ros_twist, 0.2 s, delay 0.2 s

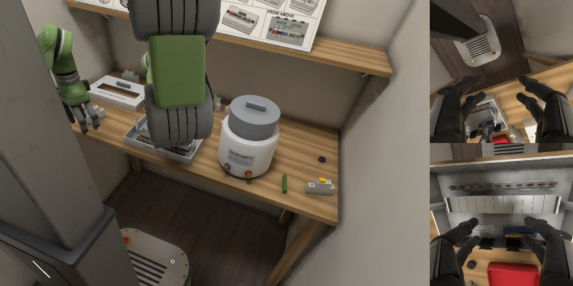R 392 1 829, 0 -11 -99, 0 99 -11, 79, tips 19 -47 147, 18 48 147, -18 47 146, -18 -48 147. L 194 191 918, 0 0 -100, 38 93 0, 57, tips 18 37 146, 18 -36 147, -18 -37 147, -18 37 146. Base. Camera -254 -377 1442, 70 20 -68, 35 -93 8

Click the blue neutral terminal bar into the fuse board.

right_twist: {linear: {x: -0.004, y: -0.001, z: -0.006}, angular: {x: -0.02, y: -0.02, z: 0.01}}
right_gripper: {position: 0.079}
right_thumb: {thumb_x: 0.000, thumb_y: 0.000, thumb_z: 0.000}
right_index: {index_x: 0.000, index_y: 0.000, index_z: 0.000}
right_middle: {middle_x: 0.000, middle_y: 0.002, middle_z: 0.004}
right_ring: {ring_x: 0.000, ring_y: 0.000, ring_z: 0.000}
left_twist: {linear: {x: -0.005, y: -0.001, z: 0.001}, angular: {x: 0.00, y: 0.00, z: 0.00}}
left_gripper: {position: 0.058}
left_thumb: {thumb_x: 0.000, thumb_y: 0.000, thumb_z: 0.000}
left_index: {index_x: 0.000, index_y: 0.000, index_z: 0.000}
left_middle: {middle_x: 0.000, middle_y: 0.000, middle_z: 0.000}
left_ring: {ring_x: 0.000, ring_y: 0.000, ring_z: 0.000}
cmd_vel: {linear: {x: 0.000, y: 0.000}, angular: {z: 0.00}}
